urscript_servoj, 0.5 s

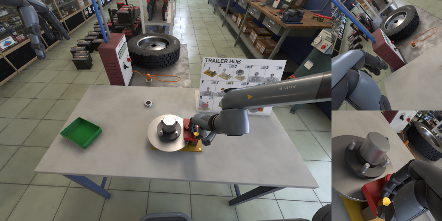R joints 104 80 -122 129 -131 31 -112, 437 -144 969, -1 1 -100, 90 44 0, 13, tips 18 31 123, 25 60 125, 6 61 124, -14 43 57. L joints 50 81 -10 120 81 -98 45, 529 297 1317, 0 0 -100, -100 0 0, 96, tips 17 13 122, 29 -106 123, 6 -107 125, -18 -107 121. Torso joints 728. Head -2 49. Camera 128 -2 1481, 66 -3 -75, -4 -100 0
servoj([1.8158, 1.3879, -2.1254, 2.2477, -2.2799, 0.5412, -1.9531]) # right
rq_move(221) # right
set_thumb([0.018, 0.031, 0.123]) # right
set_index([0.025, 0.060, 0.125]) # right
set_middle([0.006, 0.061, 0.124]) # right
set_ring([-0.014, 0.043, 0.057]) # right
servoj([0.8738, 1.4179, -0.1700, 2.0862, 1.4084, -1.7018, 0.7776]) # left
rq_move(0) # left
set_thumb([0.017, 0.013, 0.122]) # left
set_index([0.029, -0.106, 0.123]) # left
set_middle([0.006, -0.107, 0.125]) # left
set_ring([-0.018, -0.107, 0.121]) # left
set_torso([0.728])
set_head([-0.0375, 0.8509])

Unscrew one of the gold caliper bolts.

servoj([1.8141, 1.3927, -2.1314, 2.2447, -2.2840, 0.5247, -1.9604]) # right
rq_move(200) # right
set_thumb([0.017, 0.027, 0.123]) # right
set_index([0.025, 0.063, 0.124]) # right
set_middle([0.006, 0.065, 0.124]) # right
set_ring([-0.013, 0.043, 0.057]) # right
servoj([0.8690, 1.4197, -0.1671, 2.0887, 1.4087, -1.7002, 0.7779]) # left
set_head([-0.0365, 0.8504])
